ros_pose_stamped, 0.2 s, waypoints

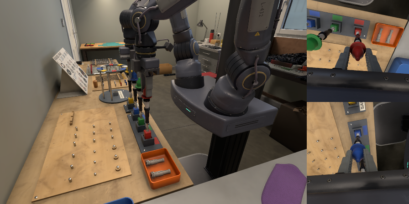R 375 -105 1005, 0 0 -100, -100 10 0, 24. L 377 95 1003, 0 0 -100, -8 100 0, 34. Base. Camera 531 612 1230, -29 -84 -45, -94 33 0
right_pose: {position: {x: 0.3754, y: -0.1047, z: 1.0045}, orientation: {x: 0.672, y: -0.740, z: 0.000, w: 0.000}}
right_gripper: {position: 0.0236}
left_pose: {position: {x: 0.3775, y: 0.0953, z: 1.0026}, orientation: {x: 0.040, y: -0.999, z: 0.001, w: 0.000}}
left_gripper: {position: 0.0337}
base: {forward: 0.0000, left: 0.0000, turn_left: 0.000}

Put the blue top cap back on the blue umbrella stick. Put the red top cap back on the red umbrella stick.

right_pose: {position: {x: 0.3746, y: -0.1049, z: 1.0031}, orientation: {x: 0.829, y: -0.559, z: 0.000, w: 0.000}}
right_gripper: {position: 0.0336}
left_pose: {position: {x: 0.3774, y: 0.0950, z: 1.0026}, orientation: {x: 0.272, y: -0.962, z: 0.001, w: 0.001}}
base: {forward: 0.0008, left: -0.0001, turn_left: 0.000}
